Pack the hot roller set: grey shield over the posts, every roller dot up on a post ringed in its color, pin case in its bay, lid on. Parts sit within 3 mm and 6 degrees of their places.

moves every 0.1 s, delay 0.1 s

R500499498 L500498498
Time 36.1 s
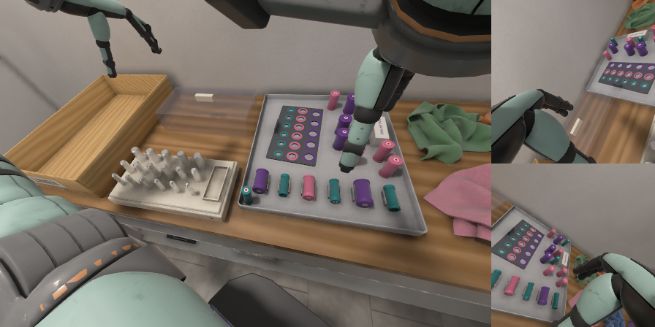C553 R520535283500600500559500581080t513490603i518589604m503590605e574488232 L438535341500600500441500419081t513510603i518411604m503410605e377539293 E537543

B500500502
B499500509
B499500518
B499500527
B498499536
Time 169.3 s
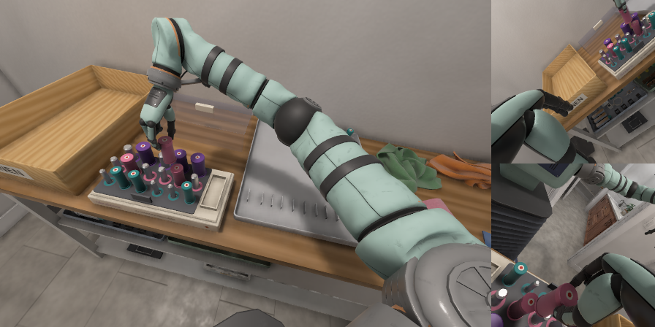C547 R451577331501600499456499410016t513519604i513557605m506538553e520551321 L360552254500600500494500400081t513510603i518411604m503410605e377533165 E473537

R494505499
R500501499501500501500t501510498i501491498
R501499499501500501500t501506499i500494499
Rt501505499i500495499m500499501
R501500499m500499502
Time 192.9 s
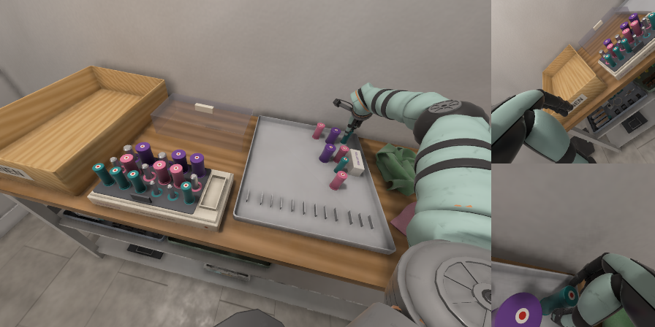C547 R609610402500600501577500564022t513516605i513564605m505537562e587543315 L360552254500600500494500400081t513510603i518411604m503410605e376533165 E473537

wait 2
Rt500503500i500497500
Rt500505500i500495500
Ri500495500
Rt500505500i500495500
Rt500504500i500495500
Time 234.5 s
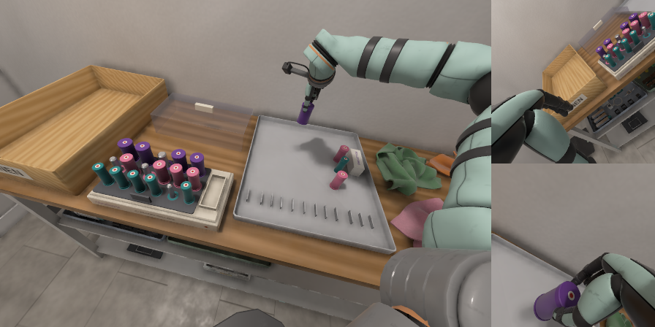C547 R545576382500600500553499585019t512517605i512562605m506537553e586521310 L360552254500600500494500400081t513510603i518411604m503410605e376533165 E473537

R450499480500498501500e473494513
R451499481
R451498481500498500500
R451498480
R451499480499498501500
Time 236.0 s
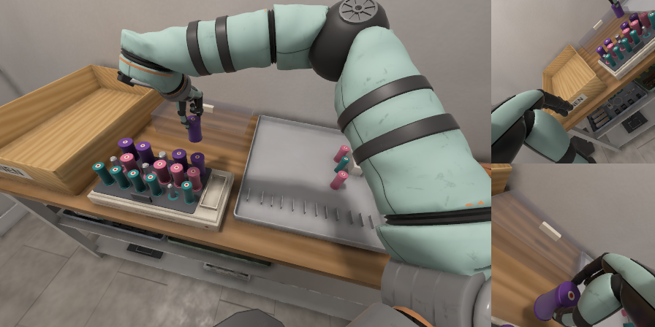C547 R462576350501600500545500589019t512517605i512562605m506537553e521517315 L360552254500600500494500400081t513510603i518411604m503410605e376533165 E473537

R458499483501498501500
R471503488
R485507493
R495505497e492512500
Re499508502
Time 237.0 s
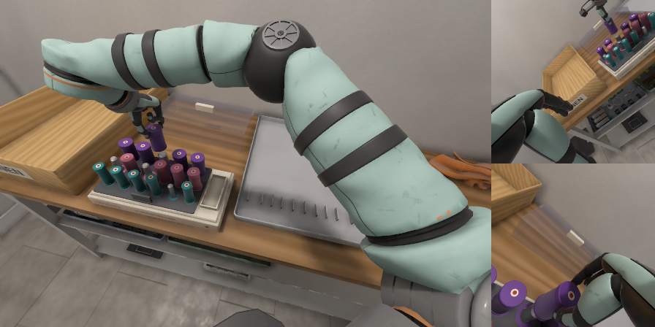C547 R444579344500600500543500590019t512517605i512562605m506537553e508523311 L360552254500600500494500400081t513510603i518411604m503410605e377533165 E473537

hold
hold
hold
R502505500
R503511500
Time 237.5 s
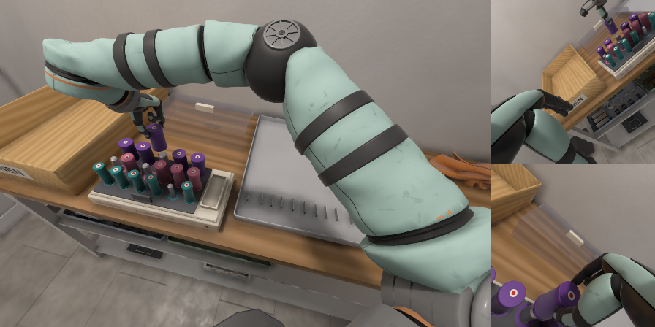C547 R445579344500600500543500590019t512517605i512562605m506537553e508523311 L360552254500600500494500400081t513510603i518411604m503410605e377533165 E473537

R502513500
R502512499
R502511499
R502512499
R502517499
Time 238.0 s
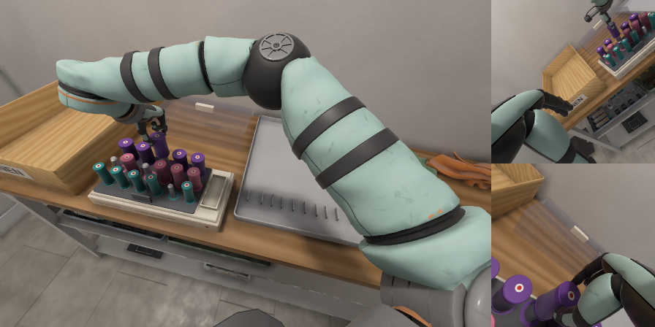C547 R445587344500600500543500590019t512517605i512562605m506537553e508527312 L360552254500600500494500400081t513510603i518411604m503410605e377533165 E473537

R502520500
R501518500
R501513500
R502507499
hold
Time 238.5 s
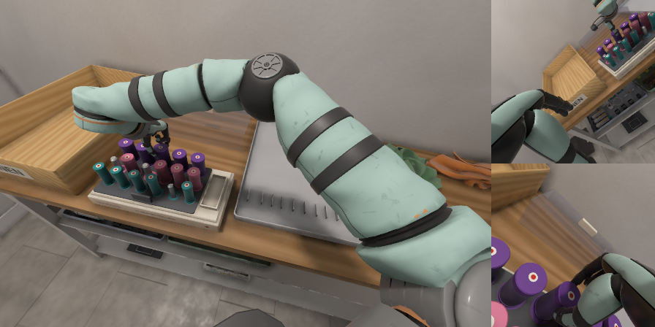C547 R445597344500600500543500590020t512517605i512561605m506537553e507533313 L360552254500600500494500400081t513510603i518411604m503410605e377533165 E473537

hold
hold
R501499500t500506499i501494499
Rt499500500i500499500
Rt500499500i500501500
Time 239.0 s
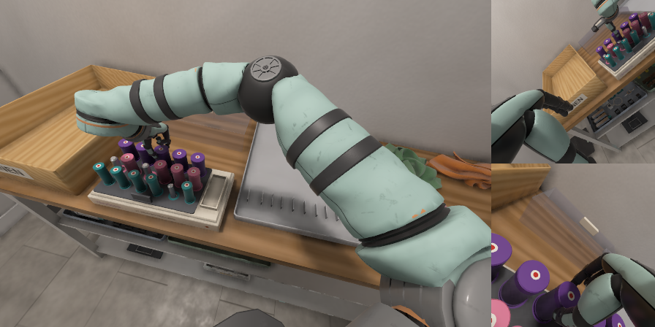C547 R445597344500600500543500590021t512516605i513562606m506537553e507533313 L360552254500600500494500400081t513510603i518411604m503410605e377533165 E473537

R502496499t500499500i500502500
R502489499t500498500i500502500
R503482499t500498500i500503500
R507477500t500496500i500503500
R515475501t500498500m500500502
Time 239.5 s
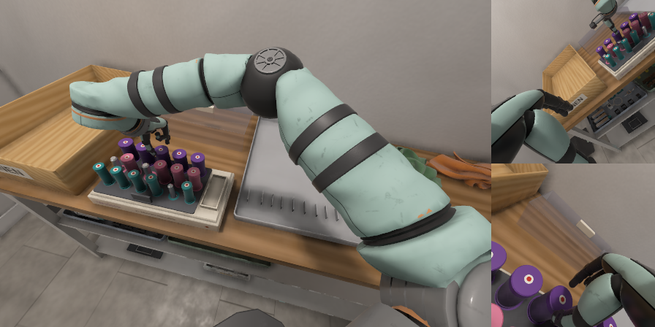C547 R446591344500600501543499590026t512513605i512566606m506537553e509528313 L360552254500600500494500400081t513510603i518411604m503410605e377533165 E473537

R531482503500498500500t501499500m500500505
R546491505499497500500
R553497506499496500500m500500505
R555499505500496500500m500500504e551494514
R554499505500497499500m500499504e550497509
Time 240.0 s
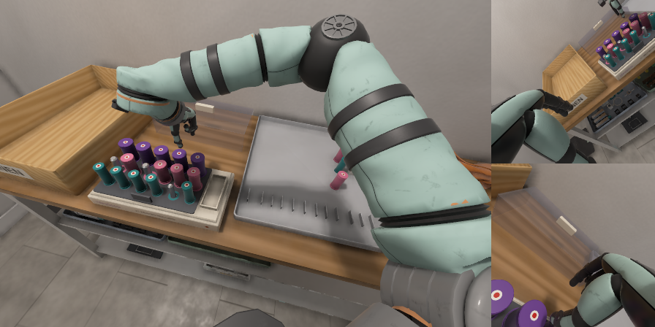C547 R469586347499600501537499593027t513512605i512567606m506537560e533521320 L360552254500600500494500400081t513510603i518411604m503410605e376533165 E473537

R554499505499497499500e551498505
R554499505499496499500
R554499506499496499500
R554500506499497499500
R555499505500497500500
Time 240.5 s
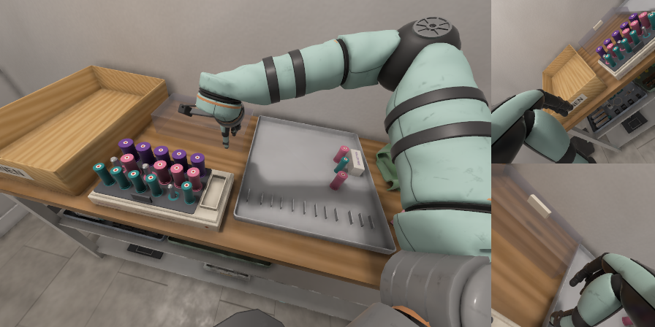C547 R498586350500600500531500595027t513512605i512567606m506536562e562519319 L360552254500600500494500400081t513510603i518411604m503410605e376533165 E473537

R554499505500496500500
R554499505499496499500
R554499505499497499500
R553499505500497500500
R553499505500497500500
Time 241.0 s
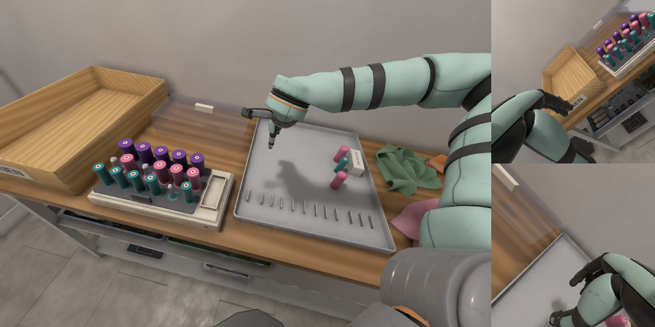C547 R527586353499600500524500597027t513512605i512567606m506536562e591522307 L360552254500600500494500400081t513510603i518411604m503410605e376533165 E473537

R553499505500496499500
R553499505500496499500
R552499505500497500500
R553498505500497500500
R553498505500496500500
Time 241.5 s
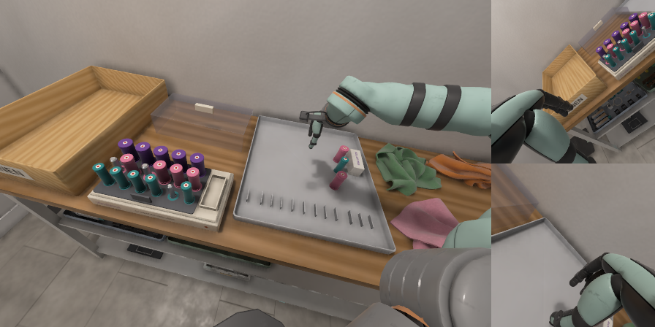C547 R556586356500600500517500599027t513512605i512567606m506536562e610528287 L360552254500600500494500400081t513510603i518411604m503410605e376533165 E473537

R552499505500496500500e518509468
R552500505500497499500e514510473
R549506505500497499500
R543513504500497500500
R532523503
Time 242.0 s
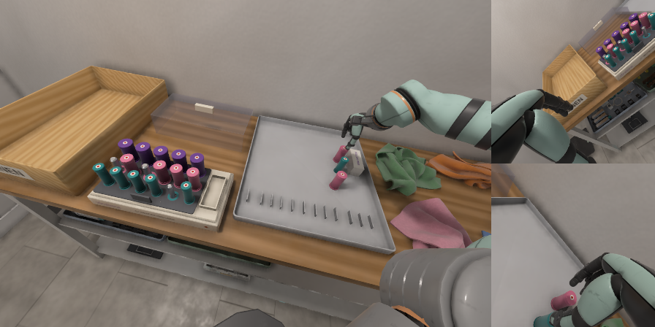C547 R583590360500600499509501600027t513512605i512567606m506536562e617532273 L360552254500600500494500400081t513510603i518411604m503410605e376533166 E473537

R521529502
R510526500
R503518499
R501509499e500503502
hold
